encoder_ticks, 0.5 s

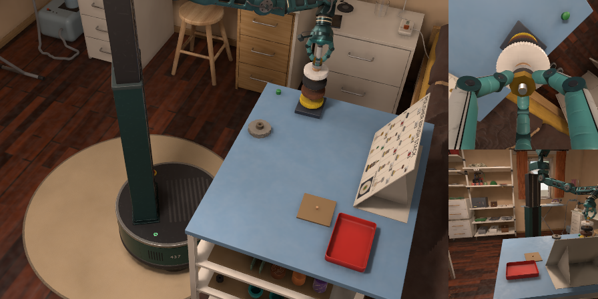R joints -8 64 27 -37 -107 -69, 636 12 252, 0 0 -100, 32 95 0, 30, tips 0 -23 152, 20 11 152, -20 12 152. Torso joints 763. Base. Camera 2 -1736 1545, 10 70 -70, 99 -14 1
1959,2773,2356,1625,826,1258,30,0,-23,152,20,11,152,-20,12,152,763,0,0,2048

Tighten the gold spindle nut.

1953,2638,2652,1584,900,906,35,0,-27,152,23,13,153,-23,13,152,763,0,0,2048
